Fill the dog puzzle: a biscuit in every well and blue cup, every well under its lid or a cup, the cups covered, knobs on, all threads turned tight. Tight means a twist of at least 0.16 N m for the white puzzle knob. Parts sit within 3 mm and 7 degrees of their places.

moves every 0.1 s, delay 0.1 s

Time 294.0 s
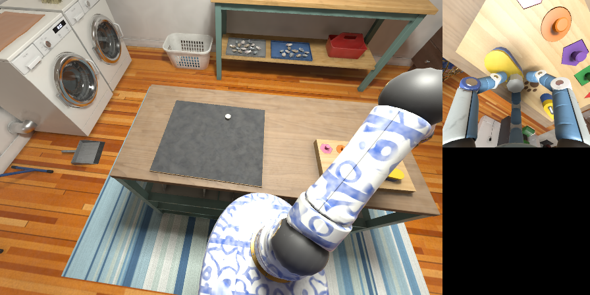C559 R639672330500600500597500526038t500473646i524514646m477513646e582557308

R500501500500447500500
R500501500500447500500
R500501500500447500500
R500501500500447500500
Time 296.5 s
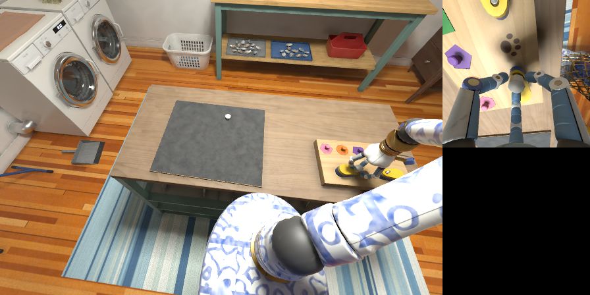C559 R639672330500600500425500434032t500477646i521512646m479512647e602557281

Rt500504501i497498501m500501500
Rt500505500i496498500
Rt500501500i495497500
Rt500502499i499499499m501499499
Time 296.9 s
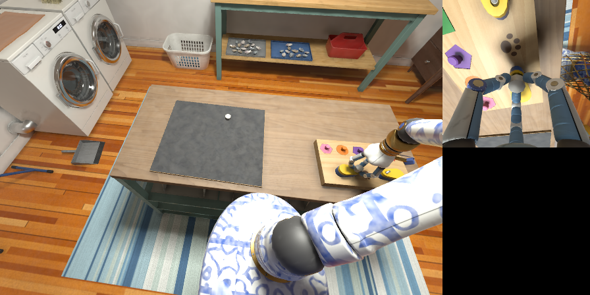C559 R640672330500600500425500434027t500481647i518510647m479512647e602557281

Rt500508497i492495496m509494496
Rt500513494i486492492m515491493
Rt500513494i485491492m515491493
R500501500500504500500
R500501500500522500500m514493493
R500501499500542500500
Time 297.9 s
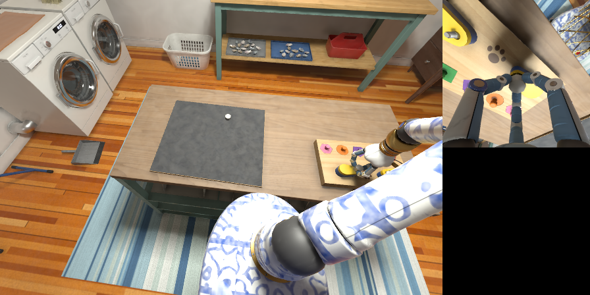C559 R640672330500600500400500501023t500483646i518509646m482511646e598556286

R500501501500554500500
R500501501500553501500
R500501501500553501500
R500501501500553500500
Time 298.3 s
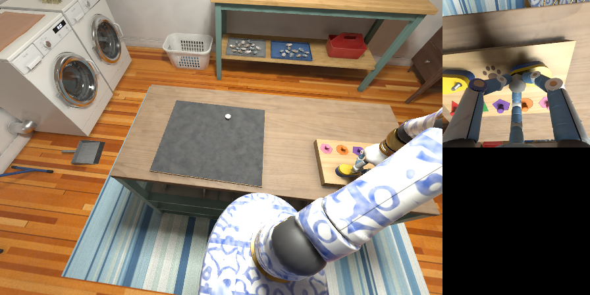C559 R639672330499600500439500580023t500483646i518509646m483511646e593555293

R501501502500553500500
R501501502500553500500
R501501502500554500500i478491488m516489491
R501501501500554500500
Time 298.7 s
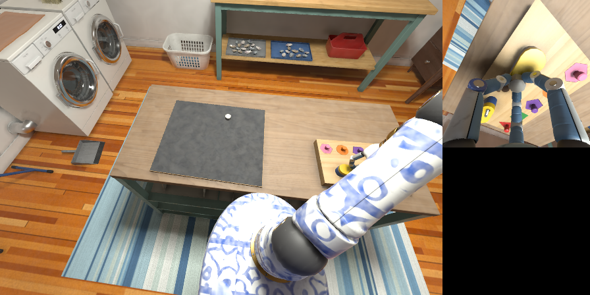C559 R639672330500600500515500599023t500482646i518508646m483510646e589555299

R502501501500553501500
R502501501500553500500
R502501501500553500500
R502501501500553500500
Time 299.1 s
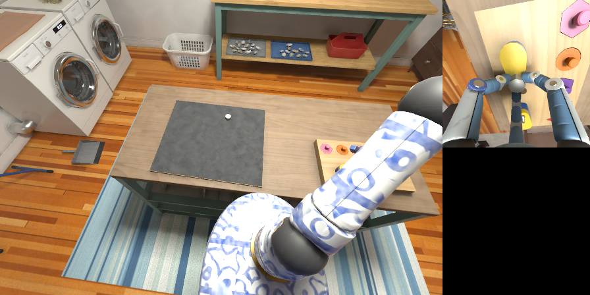C559 R639672330499600500582501557023t500482647i518508646m483510646e585556304

R502502501500554500500
R502502501500553500500
R502502500500553500500
R502502500500553500500
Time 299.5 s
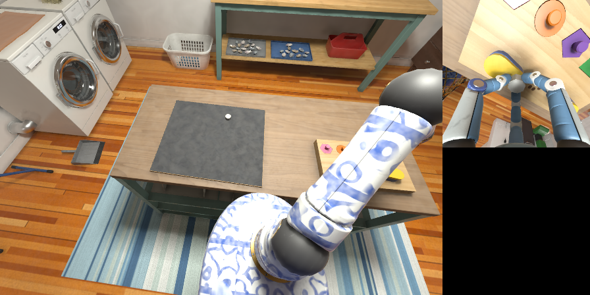C559 R639672330499600500600501490023t500482647i517509646m482509646e582557309

R502502500500553500500
R502502499499554500500
R502502499499553500500
R502502499499553500500
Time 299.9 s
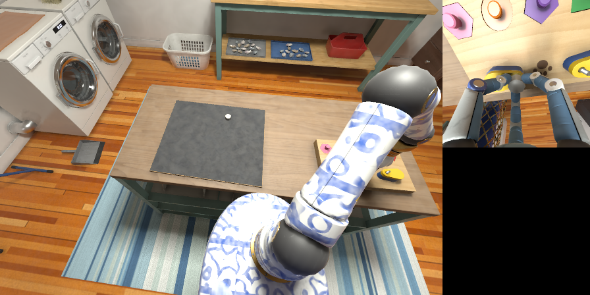C559 R639672330499600501562501421023t500482647i517509646m482509646e577560314

R501502499500553500500
R501502499500553500500
R501502499499553500500t501517491i481489488
R500502499499554500500
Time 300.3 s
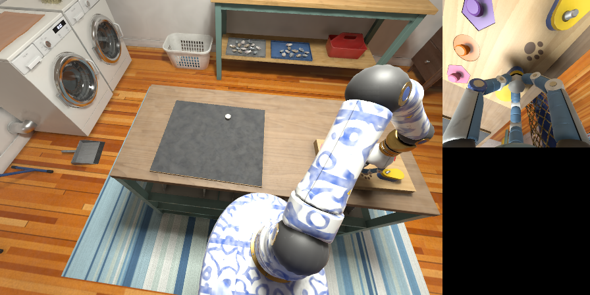C559 R639672331500600501486501401023t500482646i516510646m481510646e573564320

R500502499500554500500
R500502499500549501500
R500502499500531501500
hold
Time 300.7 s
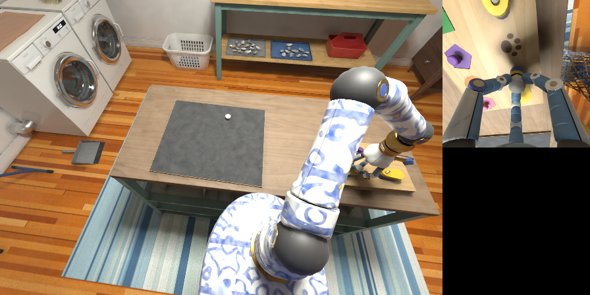C559 R640672330500600501420500440023t500483646i517510646m482510646e570568325

hold
R500502500499500500500
hold
hold
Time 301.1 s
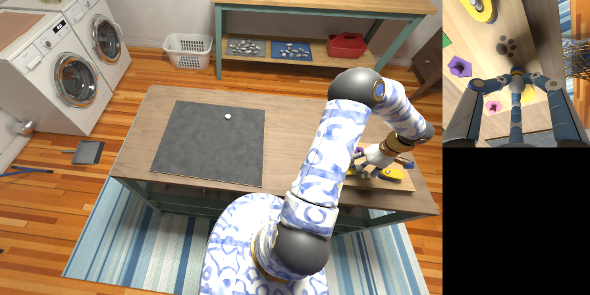C559 R640672330500600500414500448023t500483646i517510646m482510646e569569326

Rt500512494i485491492m514492493
Rt500504498i495497498m505497498
Rt500499500i501500500m499500500
Rt500499500i501501500m499501500
Rt500499500i501501500m499501500
Rt500498500i501501500m498501500
Rt500494500i504503500m496503500
Rt500493500i504503500m496503500
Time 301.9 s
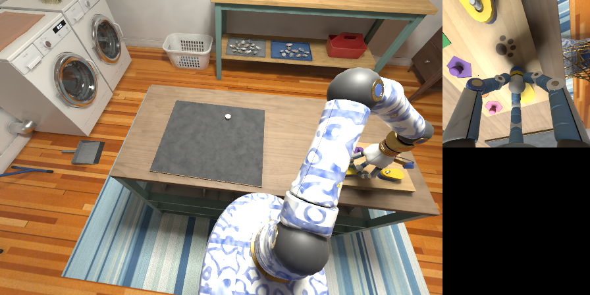C559 R640672330500600500414500448029t500479646i519511646m479512646e569570326

Rt500495500i503502500m498501500
hold
R500501500500496500500m501500500
R500501500500477500500
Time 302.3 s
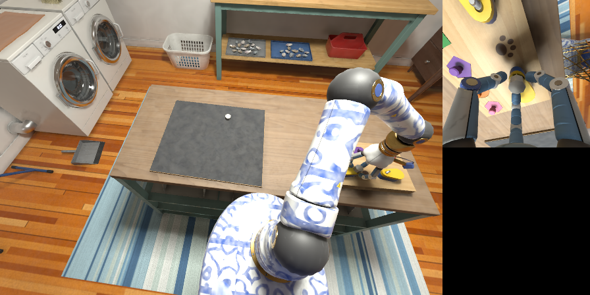C559 R640672330500600500415500448038t500473646i523513646m476514646e569569326

R500501500501458500500e504490492
R500501499501449499500
R500501500500447499500
R500501499500447500500
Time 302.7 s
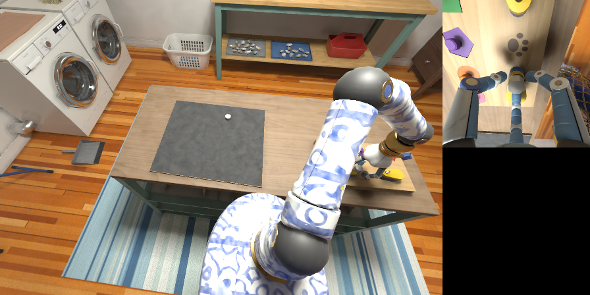C559 R640672330500600501453500412038t500473646i523513646m477514646e571567323

R500500500500447500500
R500500500500446499500
R500501500500447499500
R500501500500447500500
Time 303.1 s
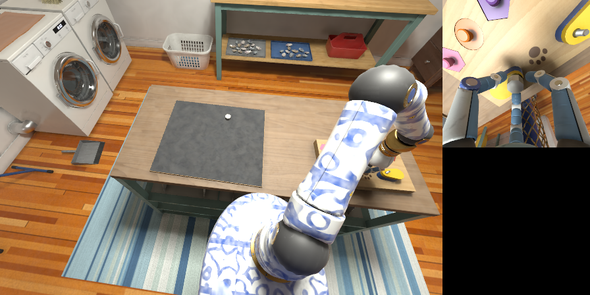C559 R640672330500600500531500405038t500473646i523513646m477514646e575562317

R500501500500447500500
R500500500500447500500
R500501500500447500500
R500501500500447500500
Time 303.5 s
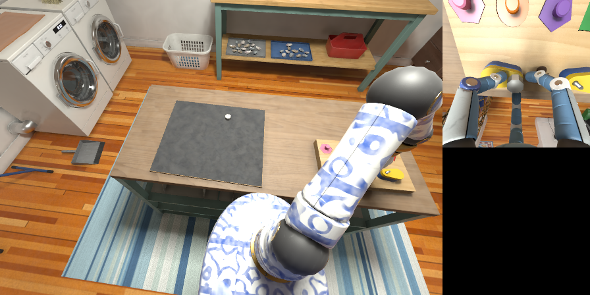C559 R640672330500600500590500456038t500473646i523513646m477514646e580559312

R500501500500447500500
R500501500500446500500
R500500500501447500500
R500501500500447500500
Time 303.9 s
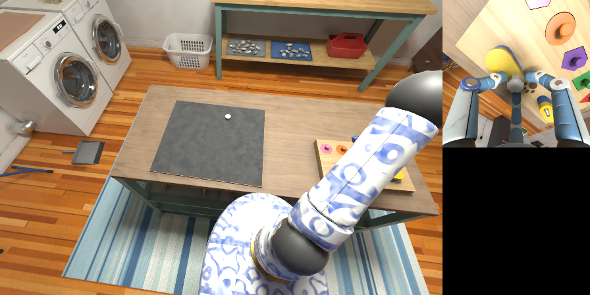C559 R639672330500600500594500535038t500473646i523513646m477514646e584556306

R500501500500447500500
R500501500500447500500
R500500499500447500500
R500501500500447500500
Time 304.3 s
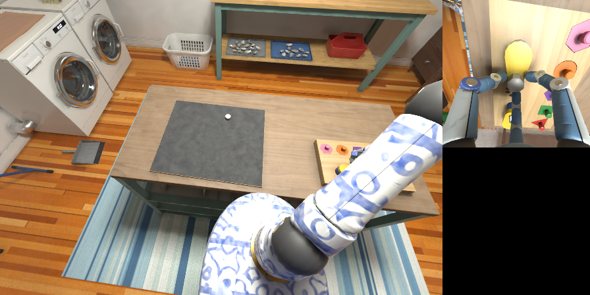C559 R639672330500600500539500592038t500473646i523513646m477514646e588555299

R500501500500447499500
R500501500500447499500
R500501500500447500500
R500501500500447500500
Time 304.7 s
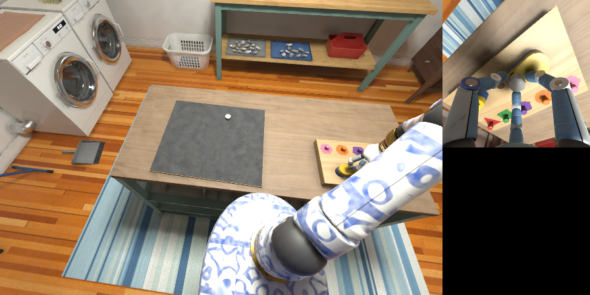C559 R640672330500600500452500588038t500473646i523513646m477514646e594555292

R500501500500447500500
R500501500500447500500
R500501500500447500500
R500501500500447499500
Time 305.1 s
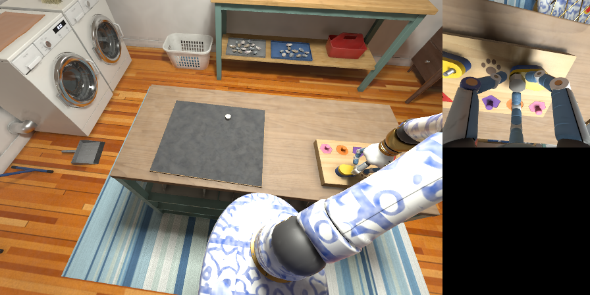C559 R640672330500600500406500535038t500473646i523513646m477514646e597556288

R500501500501447499500
R500501499501447500500
R500501499500450500500
R500501500500470500500
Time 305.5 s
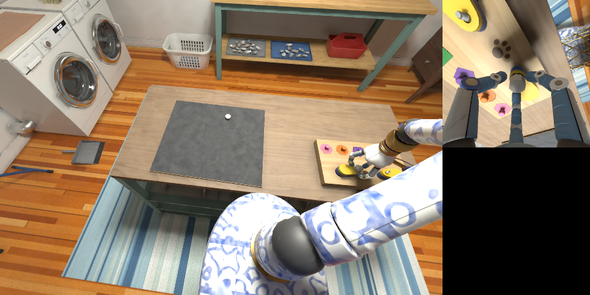C559 R639672330500600500414500449038t500473646i523513646m477514646e602558280

R500502501500489500500
hold
hold
Rt500502500i498499500m502499500
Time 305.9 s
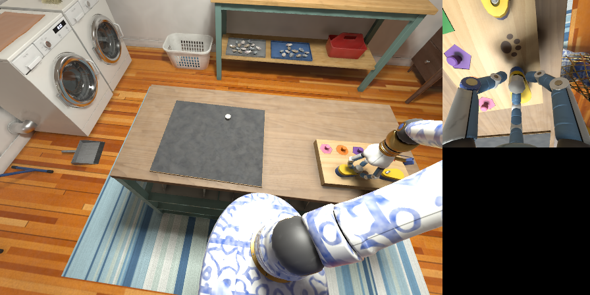C559 R640672330500600500425500434038t500473646i523513646m477514646e603558280

Rt500504500i496498500m503498500
Rt500504500i496498500m503498500
Rt500504500i496498500m504498500
Rt500504500i496497500m499500500
Rt500504500i496497500m499500500
